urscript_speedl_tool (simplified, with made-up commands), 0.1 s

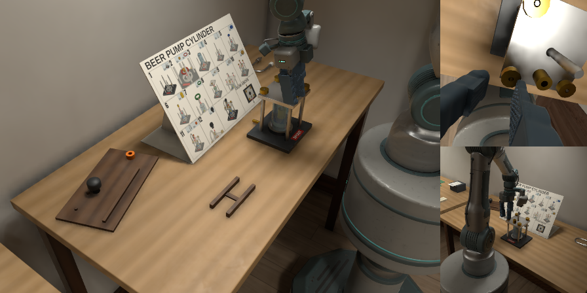R 203 519 879, 21 98 1, 55 -13 83, 32. Base. Camera 695, 0 62 78, 100 0 0

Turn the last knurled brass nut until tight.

speedl(in_tool([-0.035, -0.021, 0.015, 0.00, 0.00, 0.00]), a=5)
rq_move(165)
set_base([0.000, 0.000, 0.00])
